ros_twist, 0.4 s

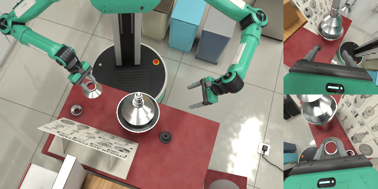R 437 -183 210, 38 48 -79, 78 -62 0, 43. L 552 272 298, -2 -72 -70, -100 2 0, 85. Camera 1126 -9 1683, -40 4 -92, 6 100 2

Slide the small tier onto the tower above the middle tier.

right_twist: {linear: {x: 0.085, y: 0.086, z: 0.205}, angular: {x: 0.00, y: 0.01, z: 0.02}}
right_gripper: {position: 0.032}
left_twist: {linear: {x: 0.000, y: 0.000, z: 0.000}, angular: {x: 0.00, y: 0.00, z: 0.00}}
left_gripper: {position: 0.085}
